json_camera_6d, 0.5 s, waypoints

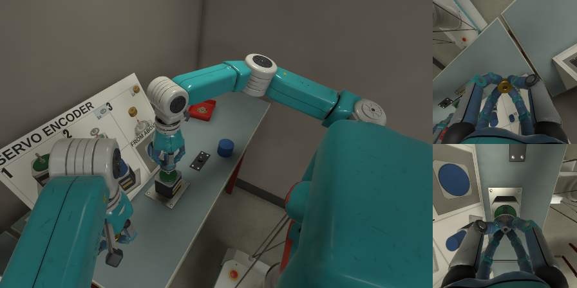R -135 49 660, -14 71 69, 33 69 -64, 12, tips 0 -12 123, 13 0 123, 0 13 124, -12 0 123. L -198 177 457, -14 71 69, -30 64 -71, 16, tips 0 15 122, 15 0 122, 0 -15 121, -15 0 122. Base. Camera 644, 14 -71 -69
{"right": {"position": [-0.135, 0.049, 0.660], "rotation": [0.934, -0.136, 0.331, 0.328, 0.691, -0.644], "gripper": 0.012, "thumb": [0.000, -0.012, 0.123], "index": [0.013, 0.000, 0.123], "middle": [0.000, 0.013, 0.124], "ring": [-0.012, 0.000, 0.123]}, "left": {"position": [-0.198, 0.177, 0.457], "rotation": [0.943, 0.310, -0.122, -0.301, 0.636, -0.711], "gripper": 0.016, "thumb": [0.000, 0.015, 0.122], "index": [0.015, 0.000, 0.122], "middle": [0.000, -0.015, 0.121], "ring": [-0.015, 0.000, 0.122]}, "base": [0.000, 0.000, 0.000]}

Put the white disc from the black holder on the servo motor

{"right": {"position": [-0.138, 0.063, 0.673], "rotation": [0.934, -0.136, 0.331, 0.328, 0.691, -0.644], "gripper": 0.000, "thumb": [0.000, -0.001, 0.117], "index": [-0.004, 0.001, 0.113], "middle": [0.000, -0.006, 0.113], "ring": [0.004, 0.001, 0.114]}, "left": {"position": [-0.198, 0.177, 0.457], "rotation": [0.943, 0.310, -0.122, -0.301, 0.636, -0.711], "gripper": 0.001, "thumb": [0.000, -0.019, 0.095], "index": [-0.028, -0.001, 0.073], "middle": [-0.001, 0.029, 0.070], "ring": [0.029, -0.001, 0.069]}, "base": [0.000, 0.000, 0.000]}
